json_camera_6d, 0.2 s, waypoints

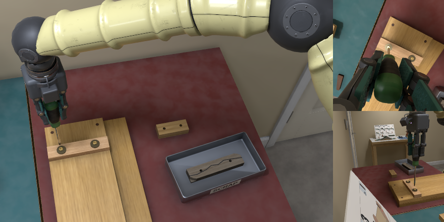R -264 -3 1020, -8 56 82, 91 -29 29, 28. Base. Camera 1099, 8 -57 -82
{"arm": {"position": [-0.264, -0.003, 1.020], "rotation": [-0.406, -0.774, 0.486, 0.910, -0.294, 0.292], "gripper": 0.028}, "base": [0.000, 0.000, 0.000]}

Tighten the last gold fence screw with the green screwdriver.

{"arm": {"position": [-0.264, -0.004, 1.020], "rotation": [-0.752, -0.578, 0.317, 0.653, -0.592, 0.472], "gripper": 0.018}, "base": [0.000, 0.000, 0.000]}
